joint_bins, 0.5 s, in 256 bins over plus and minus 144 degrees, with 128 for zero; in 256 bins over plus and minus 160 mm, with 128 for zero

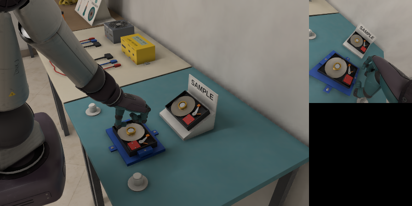R joints 58 26 79 145 69 -30 -72, 371 79 123, 0 0 -100, 99 12 0, 24, tips 16 20 106, 16 74 107, 6 43 73, -10 41 64, -22 40 58. Torso joints 676. Base. Camera 187 -552 668, 31 76 -58, 92 -38 -1

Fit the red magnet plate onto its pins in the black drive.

131 125 131 128 132 131 125 64 128 128 128 128 128 128 128 127 129 128 127 129 128 127 130 128 128 128 128
